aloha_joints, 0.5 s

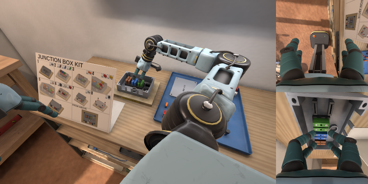R joints 101 108 -102 100 -86 71 67, 384 -558 97, 32 9 -94, -24 97 1, 29, tips 19 -22 131, 19 23 132, -19 22 131, -19 -23 131. L joints 114 6 -89 83 -67 97 -11, 409 -53 266, 0 0 -100, 0 -100 0, 112, tips 19 66 131, 19 -66 131, -19 -66 131, -19 66 131. Torso joints 690. Base. Head -59 45. Camera 95 -73 543, 36 -60 -71, -86 -51 0
[1.991, 0.113, -1.547, 1.454, -1.162, 1.685, -0.200, 1.00, 0.019, 0.066, 0.131, 0.019, -0.066, 0.131, -0.019, -0.066, 0.131, -0.019, 0.066, 0.131, 1.767, 1.888, -1.777, 1.743, -1.497, 1.246, 1.172, 0.26, 0.019, -0.022, 0.131, 0.019, 0.023, 0.132, -0.019, 0.022, 0.131, -0.019, -0.023, 0.131, 0.690, 0.000, 0.000, 0.000, -1.031, 0.786]

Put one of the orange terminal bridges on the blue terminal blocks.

[1.987, 0.114, -1.551, 1.459, -1.165, 1.680, -0.199, 1.00, 0.019, 0.066, 0.131, 0.019, -0.066, 0.131, -0.019, -0.066, 0.131, -0.019, 0.066, 0.131, 1.798, 2.109, -1.714, 1.919, -1.431, 1.538, 0.499, 0.15, 0.019, -0.018, 0.131, 0.019, 0.017, 0.131, -0.019, 0.017, 0.131, -0.019, -0.017, 0.131, 0.693, 0.000, 0.000, 0.000, -1.031, 0.786]
